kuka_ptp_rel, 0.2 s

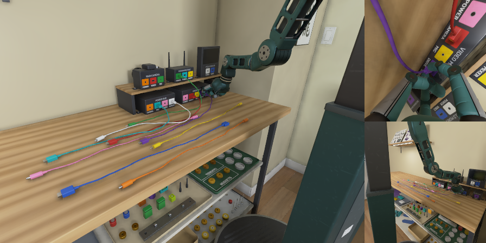R joints 5 18 65 5 -71 -21, 604 -2 32, 77 20 -61, 59 14 79, 24, tips 0 29 107, 13 7 150, -14 8 151. Torso joints 816. Base. Camera -311 623 370, 81 -41 -42, -45 -89 1

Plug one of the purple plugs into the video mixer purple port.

PTP_REL {A1 -1.91, A2 3.44, A3 -1.43, A4 -2.83, A5 -7.87, A6 5.39}
GRIP(9.2)
